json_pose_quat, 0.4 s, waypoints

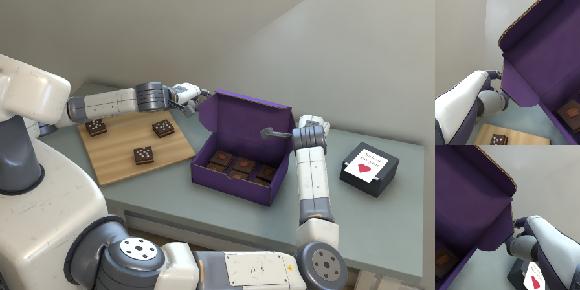R 739 -149 966, 31 15 -94, 85 39 35, 0, tips 33 78 94, 28 106 124, 6 41 64, -10 37 59, -22 37 55. L 657 166 966, 34 2 -94, -94 -8 -35, 0, tips 33 -78 95, 29 -110 121, 5 -40 64, -10 -38 59, -22 -38 54. Camera -180 -611 1835, 58 48 -66, 64 -77 -1
{"right": {"position": [0.739, -0.149, 0.966], "rotation": [0.093, 0.532, 0.828, 0.150], "gripper": 0.000, "thumb": [0.033, 0.078, 0.094], "index": [0.028, 0.106, 0.124], "middle": [0.006, 0.041, 0.064], "ring": [-0.010, 0.037, 0.059], "little": [-0.022, 0.037, 0.055]}, "left": {"position": [0.657, 0.166, 0.966], "rotation": [0.127, -0.725, 0.666, -0.120], "gripper": 0.000, "thumb": [0.033, -0.078, 0.095], "index": [0.029, -0.110, 0.121], "middle": [0.005, -0.040, 0.064], "ring": [-0.010, -0.038, 0.059], "little": [-0.022, -0.038, 0.054]}}

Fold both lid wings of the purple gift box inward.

{"right": {"position": [0.733, -0.123, 0.972], "rotation": [0.095, 0.543, 0.821, 0.148], "index": [0.029, 0.111, 0.122], "ring": [-0.010, 0.038, 0.059]}, "left": {"position": [0.664, 0.141, 0.972], "rotation": [0.131, -0.735, 0.655, -0.117], "thumb": [0.034, -0.079, 0.095], "little": [-0.022, -0.038, 0.055]}}
